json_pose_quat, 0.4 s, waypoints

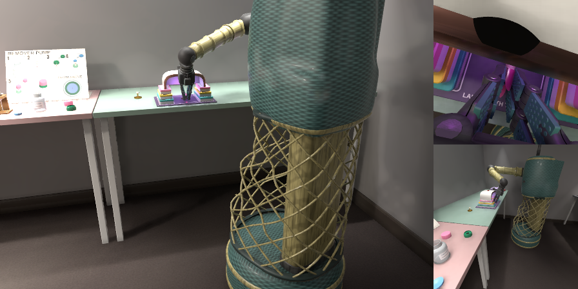R 624 106 845, 38 -19 -91, -44 -90 1, 13. Base. Camera -824 1096 1233, 72 -59 -36, -64 -77 -1
{"arm": {"position": [0.624, 0.106, 0.845], "rotation": [0.054, 0.951, -0.221, 0.210], "gripper": 0.013}, "base": [0.000, 0.000, 0.000]}

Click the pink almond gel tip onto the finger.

{"arm": {"position": [0.624, 0.107, 0.847], "rotation": [0.054, 0.951, -0.220, 0.210]}}
